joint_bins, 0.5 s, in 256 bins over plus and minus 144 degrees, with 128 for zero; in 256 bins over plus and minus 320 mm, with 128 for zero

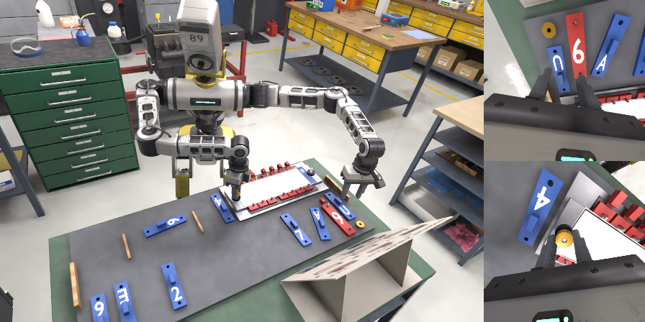R joints 86 -6 -88 80 -94 92 -161, 385 113 71, 0 0 -100, -92 39 0, 28. L joints 118 68 -123 70 102 -88 -2, 454 512 123, -1 -1 -100, -2 -100 1, 44. Torso joints 387. Base. Camera 1161 13 860, -77 11 -63, 8 99 7

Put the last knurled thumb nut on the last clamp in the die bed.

128 128 128 128 128 128 128 0 113 116 131 101 135 132 109 102 128 128 128 128
